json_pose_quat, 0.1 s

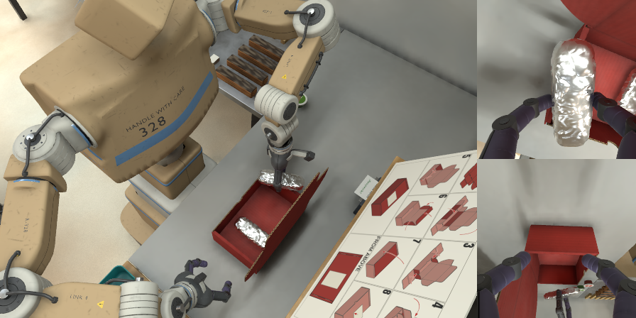R 425 -219 146, 0 56 -83, -100 0 0, 60, tips 0 -39 146, 0 38 146. L 386 121 122, 12 3 -99, 40 -91 2, 41, tips 0 47 146, 0 -10 146. Base. Camera 584 -317 1070, -30 37 -88, 78 63 -1
{"right": {"position": [0.425, -0.219, 0.146], "rotation": [0.206, -0.677, 0.675, 0.208], "gripper": 0.060, "thumb": [0.000, -0.039, 0.146], "index": [0.000, 0.038, 0.146]}, "left": {"position": [0.386, 0.121, 0.122], "rotation": [0.004, -0.976, -0.206, -0.064], "gripper": 0.041, "thumb": [0.000, 0.047, 0.146], "index": [0.000, -0.010, 0.146]}, "base": [0.000, 0.000, 0.000]}

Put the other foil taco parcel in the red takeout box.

{"right": {"position": [0.424, -0.219, 0.146], "gripper": 0.061}, "left": {"position": [0.401, 0.070, 0.122], "rotation": [0.000, -0.993, -0.089, -0.076], "gripper": 0.026, "thumb": [0.000, 0.036, 0.145], "index": [0.000, 0.006, 0.139]}}
